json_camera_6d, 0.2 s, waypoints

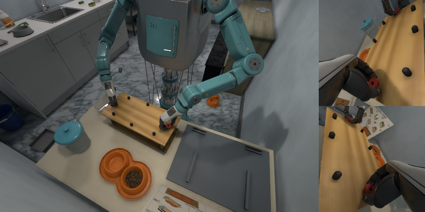R -264 -24 877, 3 65 76, 22 74 -64, 21, tips 13 27 124, 21 63 125, 4 62 125. L 45 101 757, 4 65 76, 93 -30 21, 20, tips 17 -28 124, 22 -62 124, 4 -63 125. Base. Camera 787, -3 -65 -76
{"right": {"position": [-0.264, -0.024, 0.877], "rotation": [0.975, -0.187, 0.122, 0.222, 0.738, -0.637], "gripper": 0.021, "thumb": [0.013, 0.027, 0.124], "index": [0.021, 0.063, 0.125], "middle": [0.004, 0.062, 0.125]}, "left": {"position": [0.045, 0.101, 0.757], "rotation": [-0.366, -0.696, 0.618, 0.930, -0.304, 0.208], "gripper": 0.020, "thumb": [0.017, -0.028, 0.124], "index": [0.022, -0.062, 0.124], "middle": [0.004, -0.063, 0.125]}, "base": [0.000, 0.000, 0.000]}

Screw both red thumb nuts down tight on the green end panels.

{"right": {"position": [-0.265, -0.024, 0.875], "rotation": [0.985, 0.108, -0.131, -0.168, 0.751, -0.638], "gripper": 0.006, "thumb": [0.017, 0.046, 0.118], "index": [0.020, 0.049, 0.120], "middle": [0.004, 0.055, 0.122]}, "left": {"position": [0.046, 0.102, 0.756], "rotation": [0.003, -0.763, 0.647, 0.999, -0.024, -0.033], "gripper": 0.005, "thumb": [0.017, -0.046, 0.118], "index": [0.021, -0.052, 0.121], "middle": [0.004, -0.056, 0.122]}, "base": [0.000, 0.000, 0.000]}
